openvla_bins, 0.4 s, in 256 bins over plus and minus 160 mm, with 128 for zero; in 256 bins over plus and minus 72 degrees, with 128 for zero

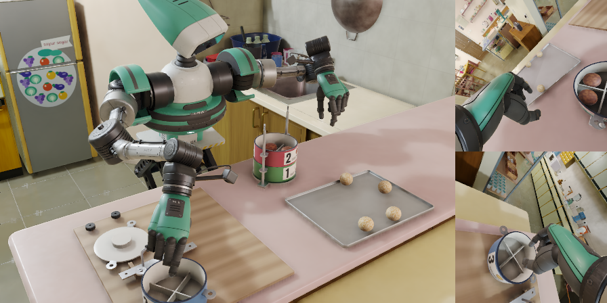R -108 224 883, -17 91 37, 1 38 -92, 17, tips 15 24 124, 15 69 125, 6 43 74, -10 40 66, -22 39 60. L 302 -100 1349, 1 89 46, -38 -42 83, 27, tips 15 -17 124, 15 -76 125, 6 -44 74, -10 -40 66, -22 -39 59. Base. Camera 701, -1 -89 -45

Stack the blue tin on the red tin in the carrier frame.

127 139 133 128 128 128 45 128 128 128 128 128 128 128 128 128 128 128 128 128 128 128 128 128 128 128 128 128 74 128 128 128 128 128 128 128 128 128 128 128 128 128 128 128 128 128 128
